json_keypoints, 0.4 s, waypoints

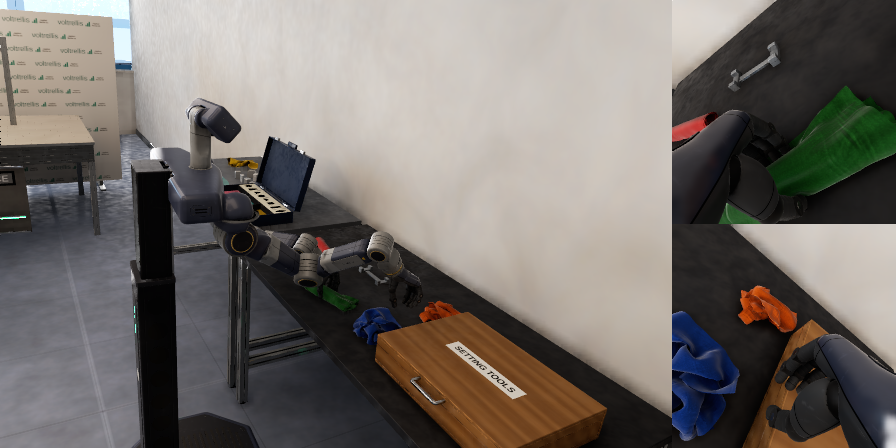R 554 -375 1013, 0 0 -100, 100 9 0, 26, tips 15 26 124, 21 67 125, 4 67 125, -12 67 122, -28 70 109. L 492 -5 867, 0 0 -100, -94 -33 0, 43, tips 15 -12 125, 21 -70 126, 4 -70 126, -13 -69 121, -28 -66 109. Base. Camera -312 -1577 1799, 43 83 -35, 90 -43 8
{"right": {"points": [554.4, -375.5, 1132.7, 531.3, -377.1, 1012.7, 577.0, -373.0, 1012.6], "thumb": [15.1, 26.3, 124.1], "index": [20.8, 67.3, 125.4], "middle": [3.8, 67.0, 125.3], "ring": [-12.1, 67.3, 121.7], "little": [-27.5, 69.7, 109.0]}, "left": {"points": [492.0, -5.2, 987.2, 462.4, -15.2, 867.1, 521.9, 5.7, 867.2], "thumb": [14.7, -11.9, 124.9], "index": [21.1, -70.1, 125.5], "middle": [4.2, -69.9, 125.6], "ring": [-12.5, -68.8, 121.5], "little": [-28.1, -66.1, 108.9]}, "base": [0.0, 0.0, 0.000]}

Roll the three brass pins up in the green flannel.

{"right": {"points": [554.6, -375.5, 1132.5, 531.5, -377.0, 1012.6, 577.0, -372.9, 1012.5], "thumb": [15.2, 25.8, 124.3], "index": [20.8, 67.9, 125.2], "middle": [3.9, 67.4, 124.9], "ring": [-12.7, 67.0, 121.3], "little": [-27.2, 70.1, 108.8]}, "left": {"points": [494.1, -4.4, 986.7, 471.8, -11.8, 866.6, 516.6, 3.9, 866.7], "thumb": [14.8, -14.2, 124.7], "index": [21.1, -61.7, 125.8], "middle": [4.1, -61.5, 125.6], "ring": [-12.5, -60.8, 121.5], "little": [-27.7, -58.6, 108.9]}, "base": [0.0, 0.1, 0.000]}
